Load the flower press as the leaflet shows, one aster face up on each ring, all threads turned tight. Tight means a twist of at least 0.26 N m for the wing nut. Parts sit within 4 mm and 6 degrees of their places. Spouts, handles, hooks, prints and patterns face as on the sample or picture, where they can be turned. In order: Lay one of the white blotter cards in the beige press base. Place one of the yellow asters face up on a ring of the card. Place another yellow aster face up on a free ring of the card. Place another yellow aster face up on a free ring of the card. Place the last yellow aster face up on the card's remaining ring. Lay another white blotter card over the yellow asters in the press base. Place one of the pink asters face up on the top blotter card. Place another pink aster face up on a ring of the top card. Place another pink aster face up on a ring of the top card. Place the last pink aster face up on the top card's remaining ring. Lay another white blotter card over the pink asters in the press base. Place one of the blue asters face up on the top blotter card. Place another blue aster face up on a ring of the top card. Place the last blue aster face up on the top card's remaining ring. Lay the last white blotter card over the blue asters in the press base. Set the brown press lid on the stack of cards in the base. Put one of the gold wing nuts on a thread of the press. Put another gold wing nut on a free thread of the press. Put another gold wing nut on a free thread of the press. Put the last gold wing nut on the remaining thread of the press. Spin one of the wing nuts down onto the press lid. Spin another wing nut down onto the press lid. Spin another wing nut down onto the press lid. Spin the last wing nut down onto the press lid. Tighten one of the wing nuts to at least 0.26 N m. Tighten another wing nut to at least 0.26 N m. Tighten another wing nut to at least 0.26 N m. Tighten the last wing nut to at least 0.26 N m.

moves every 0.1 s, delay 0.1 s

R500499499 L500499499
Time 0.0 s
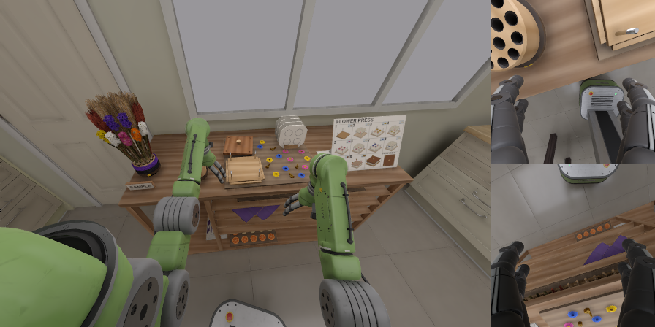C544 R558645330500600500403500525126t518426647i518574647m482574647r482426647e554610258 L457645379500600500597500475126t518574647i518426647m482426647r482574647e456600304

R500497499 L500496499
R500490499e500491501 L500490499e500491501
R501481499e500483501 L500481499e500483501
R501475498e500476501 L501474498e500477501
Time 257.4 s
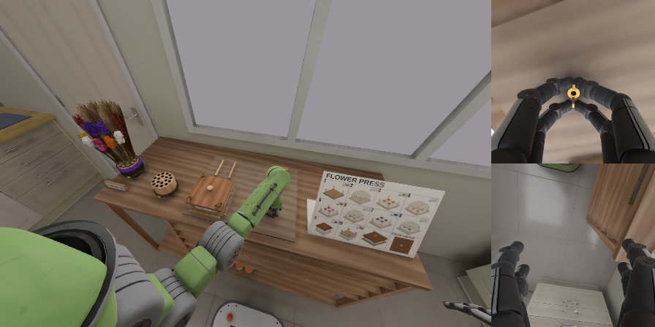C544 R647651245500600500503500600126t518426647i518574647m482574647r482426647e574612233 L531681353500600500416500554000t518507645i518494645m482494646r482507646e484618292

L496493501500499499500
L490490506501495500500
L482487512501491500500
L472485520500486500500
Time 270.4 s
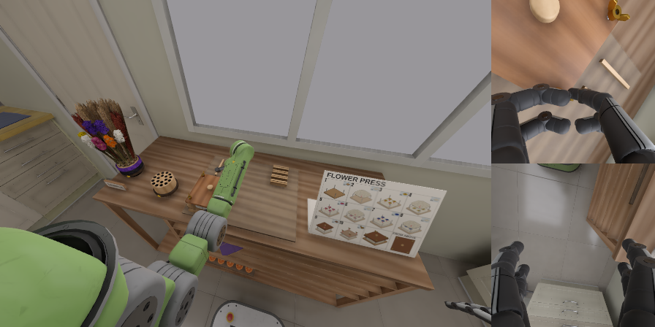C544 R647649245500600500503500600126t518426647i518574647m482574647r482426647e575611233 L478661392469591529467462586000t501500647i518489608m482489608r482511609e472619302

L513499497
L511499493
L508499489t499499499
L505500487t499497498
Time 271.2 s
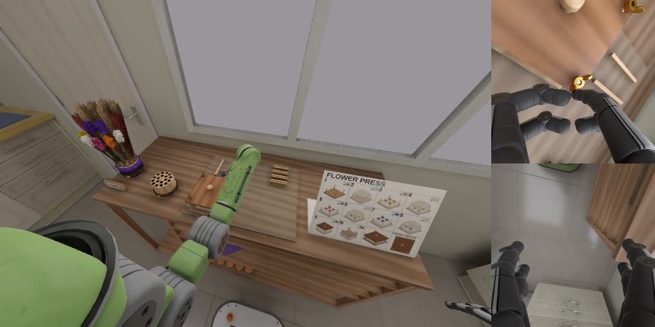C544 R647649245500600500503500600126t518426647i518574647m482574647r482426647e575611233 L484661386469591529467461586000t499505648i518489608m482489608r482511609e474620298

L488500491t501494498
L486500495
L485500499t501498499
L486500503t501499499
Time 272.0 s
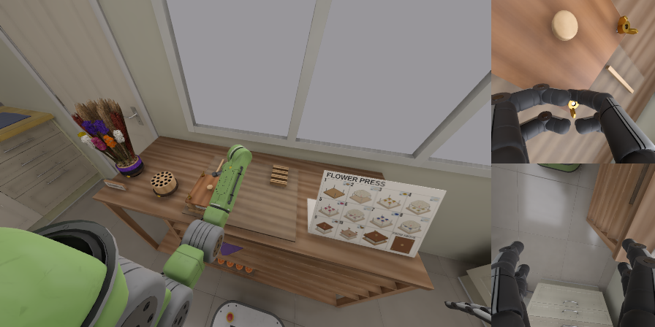C544 R647650245500600500503500600126t518426647i518574647m482574647r482426647e575611233 L475661386469591529467462586000t501497644i518489608m482489608r482511609e470622297

L500500512t500502502
L504500511t500504503
L508499510t500505503
L511499507t499506503
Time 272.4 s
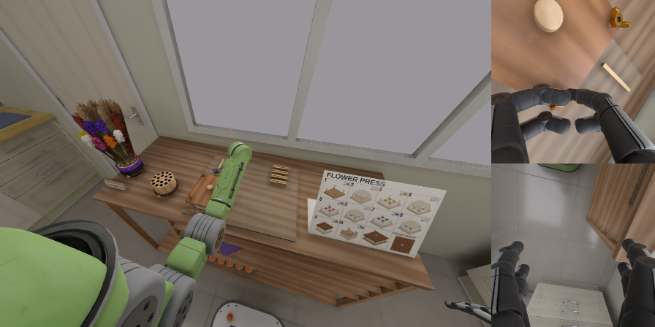C544 R647649245500600500503500600126t518426647i518574647m482574647r482426647e575611233 L476662391469591528467462586000t501497645i518489608m482489608r482511609e471620301

L512499504t498507503
L512500499
L512499495
L510499492
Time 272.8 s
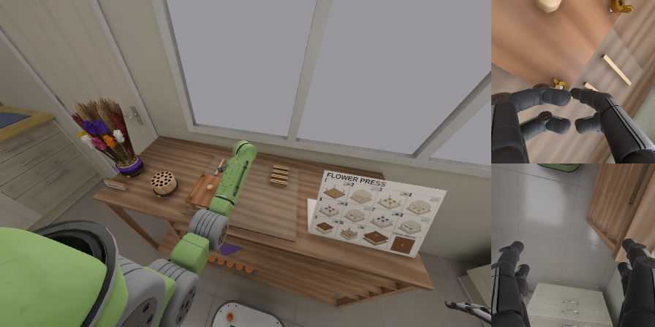C544 R647649245500600500503500600126t518426647i518574647m482574647r482426647e575611233 L481662392469591529467461586000t500504649i518489608m482489608r482511609e474618303

L507499490500500500500
Lt499499499
L501500496t499497498
Lt499496498
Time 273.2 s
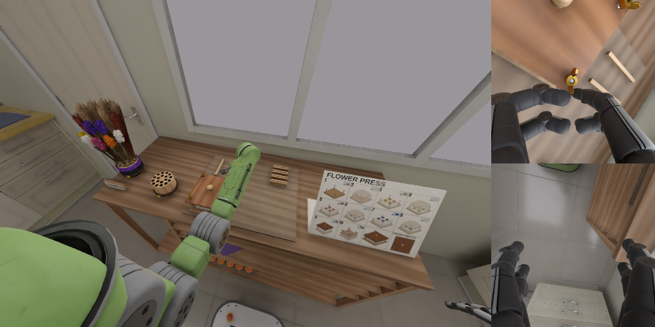C544 R647649245500600500503500600126t518426647i518574647m482574647r482426647e575611233 L484662389469591529467461586001t500506649i518489608m482489608r482511609e475619301

Lt500494497
L499499499t500492496
Lt500494497
Lt500496498
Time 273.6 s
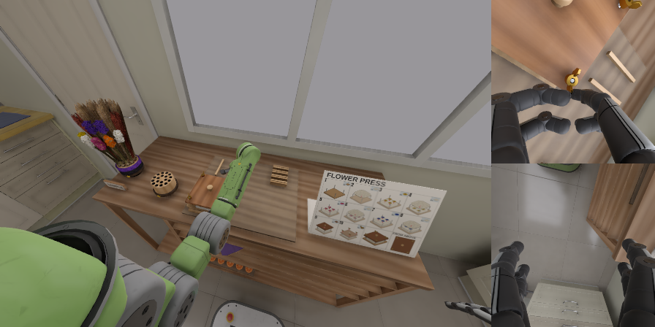C544 R647649245500600500503500600126t518426647i518574647m482574647r482426647e575611233 L484662389469591529467461586000t499502647i518489608m482489608r482511609e475619301

Lt501494497
hold
Lt501498499
Lt500501500
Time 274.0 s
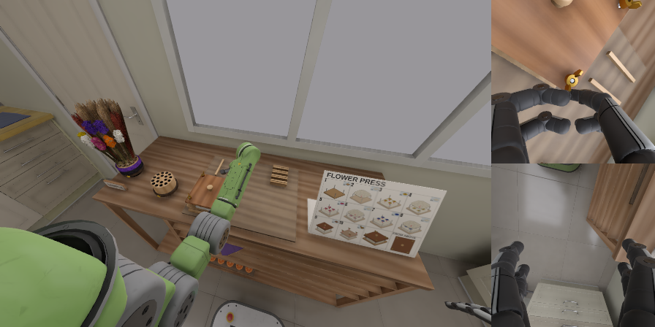C544 R647649245500600500503500600126t518426647i518574647m482574647r482426647e575611233 L484662389469591529467461586000t500498645i518489608m482489608r482511609e475619301

Lt500501500
L499499497
L500499492t501499499
L499499488
L496500487t501497499
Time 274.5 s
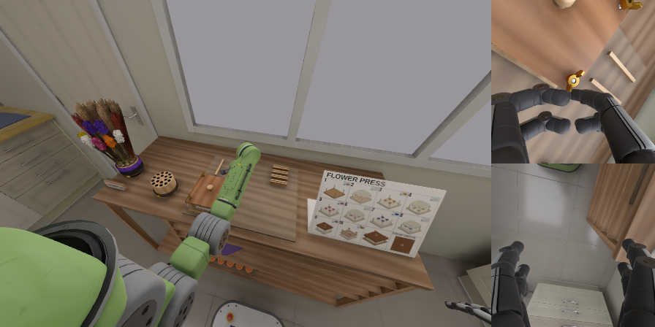C544 R647650245500600500503500600126t518426647i518574647m482574647r482426647e575611233 L484662388469591529467461586000t500501646i518489608m482489608r482511609e474619300

L493499488t500498500
L490500489t500498500
L488500493t500498500
L485500497t500497500
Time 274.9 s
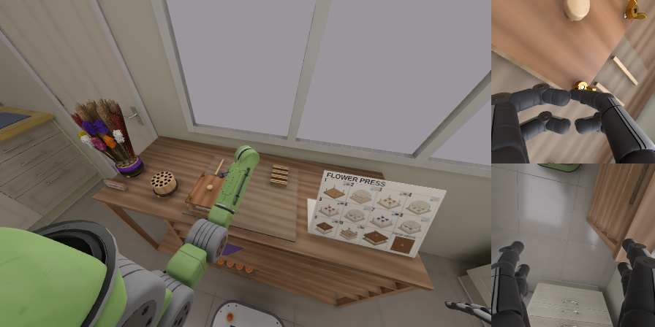C544 R647650245500600500503500600126t518426647i518574647m482574647r482426647e575611233 L482662384469591529467461586000t500501646i518489608m482489608r482511609e473621296

L485500501
L486500504
L488501507t501501501
L492500510
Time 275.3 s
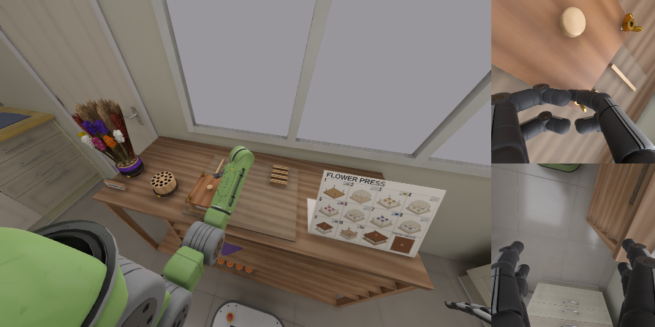C544 R647650245500600500503500600126t518426647i518574647m482574647r482426647e575611233 L477662384469591529467461586000t500497646i518489608m482489608r482511609e470622295

L495500512t501503502
L498499513
L502499512t500504502
L506499510t499505501
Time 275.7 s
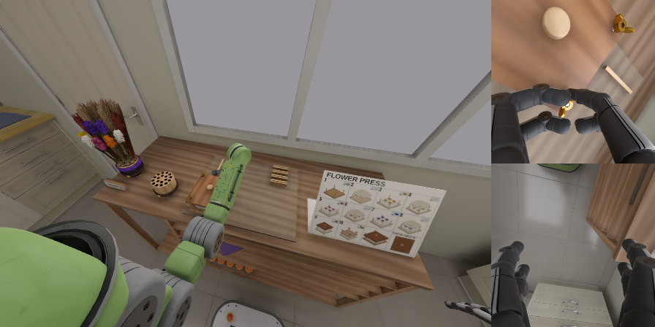C544 R647650245500600500503500600126t518426647i518574647m482574647r482426647e575611233 L475662389469591528467462586000t501497646i518489608m482489608r482511609e471621299

L509500508
L511500505t499504501
L513499502
L513499498
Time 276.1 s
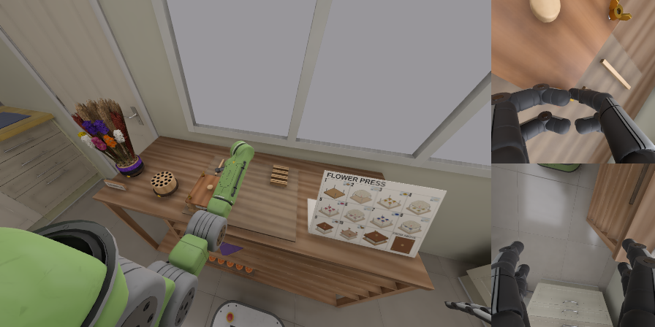C544 R647649245500600500503500600126t518426647i518574647m482574647r482426647e575611233 L478662392469591528467462586000t501501647i518489608m482489608r482511609e473619303

L512499494t499501500
L509500490t499499499
L507500488
L503499487t499497498
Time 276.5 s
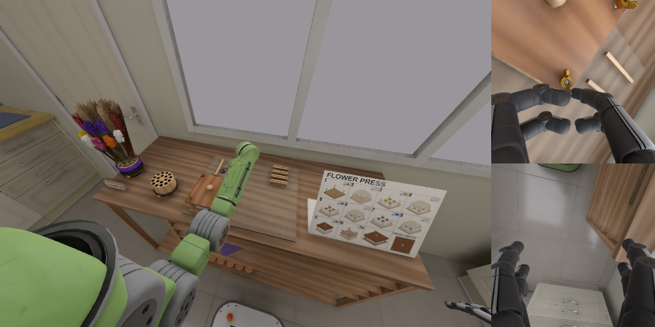C544 R647649245500600500503500600126t518426647i518574647m482574647r482426647e575611233 L483662391469591529467461586000t501504648i518489608m482489608r482511609e475618302

L499499486t499496498
L495500486
L492499488
L489499490t501494498
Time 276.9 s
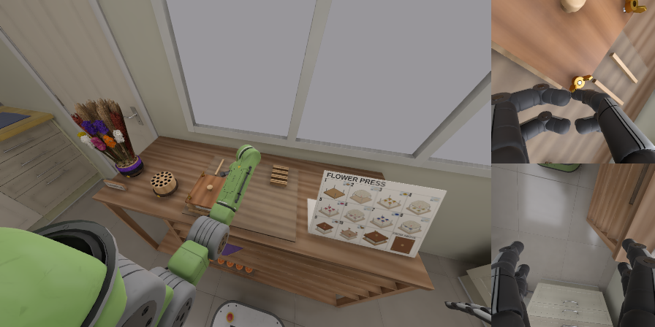C544 R647650245500600500503500600126t518426647i518574647m482574647r482426647e575611233 L484662385469591529467461586000t499504648i518489608m482489608r482511609e474620297

L487500494t501493497
L485501497
L486500501t501499499
L487500505t501501500
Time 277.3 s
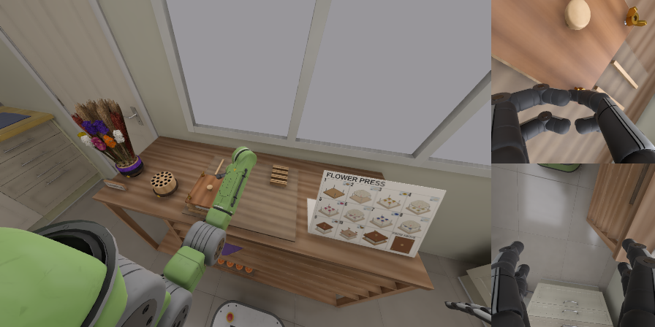C544 R647650245500600500503500600126t518426647i518574647m482574647r482426647e575611233 L480662383469591529467461586000t500497645i518489608m482489608r482511609e471622295

L490499507
L494496505t501504501
L498492498t501503501
L499489489
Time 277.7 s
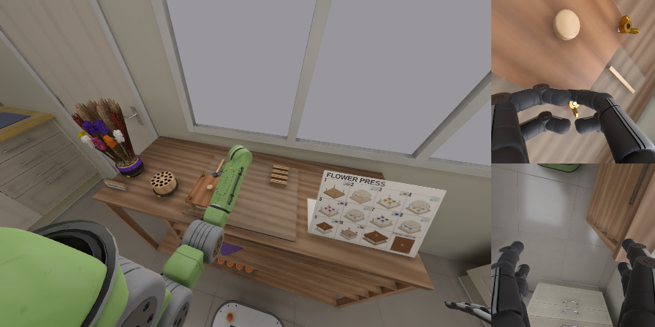C544 R647650245500600500503500600126t518426647i518574647m482574647r482426647e575611233 L476662385469591528467462586000t501496644i518489608m482489608r482511609e470622296

L499490479t499503502
L498494468t499502502
L497496459
L497497451
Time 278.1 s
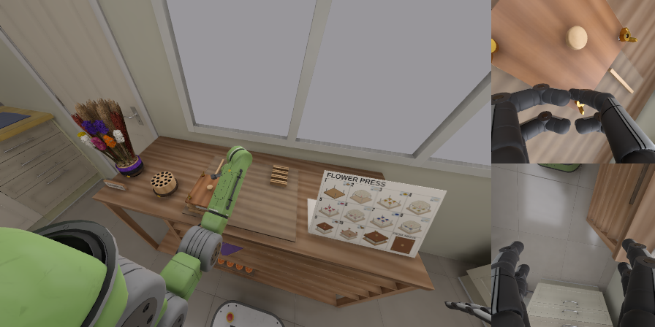C544 R647650245500600500503500600126t518426647i518574647m482574647r482426647e575611233 L476658378469591529467461586000t501500646i518489608m482489608r482511609e469623290

L497497450
L498496454
L498495463
L498496474
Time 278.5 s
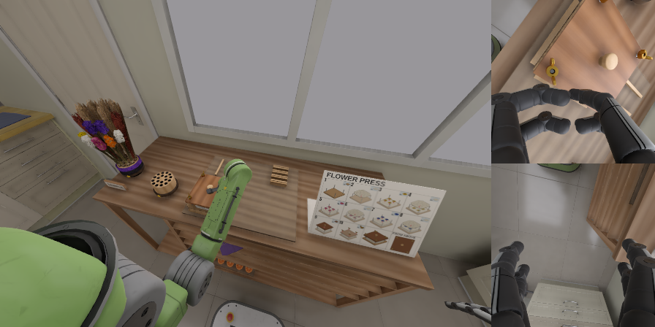C544 R647649245500600500503500600126t518426647i518574647m482574647r482426647e575611234 L475656359469590530467461586000t500500647i518489608m482489608r482511609e464626274

L498498485
L499499493
hold
L499500499
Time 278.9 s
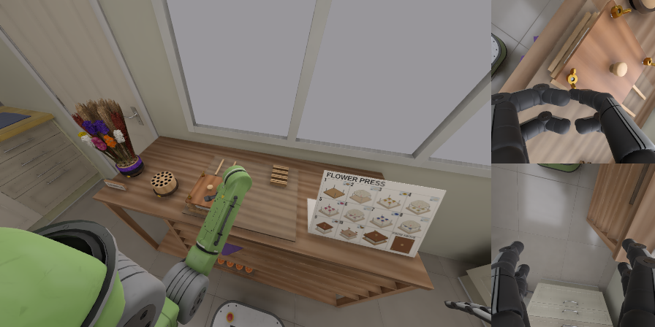C544 R647650245500600500503500600126t518426647i518574647m482574647r482426647e575611234 L475655351469591529467461586000t500500647i518489608m482489608r482511609e462626268

hold
L497500501
L494502506
L490505512
